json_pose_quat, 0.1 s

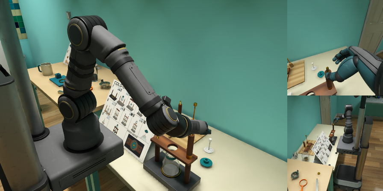R 315 -311 299, 53 47 -71, 67 -74 1, 38, tips 12 14 104, 16 65 105, 3 64 105. Base. Camera -191 -627 708, 60 67 -44, 74 -67 -1
{"arm": {"position": [0.315, -0.311, 0.299], "rotation": [0.133, -0.861, -0.335, -0.360], "gripper": 0.038, "thumb": [0.012, 0.014, 0.104], "index": [0.016, 0.065, 0.105], "middle": [0.003, 0.064, 0.105]}, "base": [0.000, 0.000, 0.000]}

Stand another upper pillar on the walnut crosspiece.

{"arm": {"position": [0.361, -0.269, 0.303], "rotation": [0.121, -0.850, -0.400, -0.322], "gripper": 0.043, "thumb": [0.012, 0.012, 0.104], "index": [0.018, 0.067, 0.105], "middle": [0.003, 0.067, 0.105]}}
